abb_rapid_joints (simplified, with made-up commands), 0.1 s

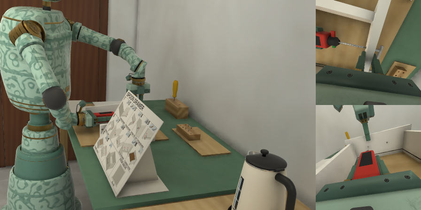R joints 47 32 -120 103 -47 -88 -32, 368 -48 78, 86 51 -1, 51 -86 0, 42. L joints 79 9 -92 72 105 -98 35, 506 24 123, 3 3 -100, 86 50 4, 18. Torso joints 388. Base. Camera 717 -1686 644, -6 96 -28, 99 8 7
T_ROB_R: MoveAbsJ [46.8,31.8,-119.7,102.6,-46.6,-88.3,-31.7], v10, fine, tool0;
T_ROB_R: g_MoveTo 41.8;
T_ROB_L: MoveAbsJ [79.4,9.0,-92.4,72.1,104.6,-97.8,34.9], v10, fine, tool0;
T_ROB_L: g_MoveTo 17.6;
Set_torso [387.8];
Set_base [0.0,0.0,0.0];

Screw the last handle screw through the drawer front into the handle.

T_ROB_R: MoveAbsJ [47.3,31.1,-119.1,102.1,-45.8,-87.7,-32.0], v40, fine, tool0;
T_ROB_R: g_MoveTo 32.0;
T_ROB_L: MoveAbsJ [79.2,9.2,-92.7,73.9,104.5,-97.3,36.1], v80, fine, tool0;
T_ROB_L: g_MoveTo 0.4;
Set_base [0.1,0.1,0.0];
